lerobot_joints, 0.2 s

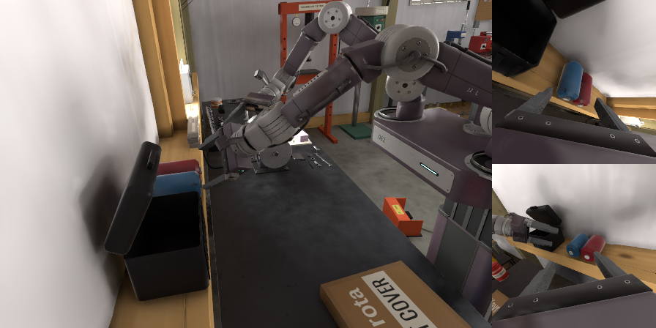R joints 34 43 104 93 62 -144, 572 -251 159, 73 57 -38, 62 -79 -1, 89. L joints -11 55 72 83 26 -43, 684 -50 129, 59 -56 -57, 1 -71 71, 97. Torso joints 870. Camera 671 666 483, -11 -89 -45, -99 15 -6
{"right_j1.pos": 33.5, "right_j2.pos": 43.1, "right_j3.pos": 104.1, "right_j4.pos": 92.7, "right_j5.pos": 61.7, "right_j6.pos": -144.0, "right_grip.pos": 81, "left_j1.pos": -10.8, "left_j2.pos": 54.9, "left_j3.pos": 71.5, "left_j4.pos": 83.5, "left_j5.pos": 26.4, "left_j6.pos": -43.3, "left_grip.pos": 88, "t1.pos": 869.8}

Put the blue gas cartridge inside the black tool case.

{"right_j1.pos": 33.4, "right_j2.pos": 42.9, "right_j3.pos": 104.6, "right_j4.pos": 92.9, "right_j5.pos": 61.7, "right_j6.pos": -144.3, "right_grip.pos": 81, "left_j1.pos": -10.7, "left_j2.pos": 54.9, "left_j3.pos": 71.7, "left_j4.pos": 83.6, "left_j5.pos": 26.5, "left_j6.pos": -43.6, "left_grip.pos": 88, "t1.pos": 869.8}
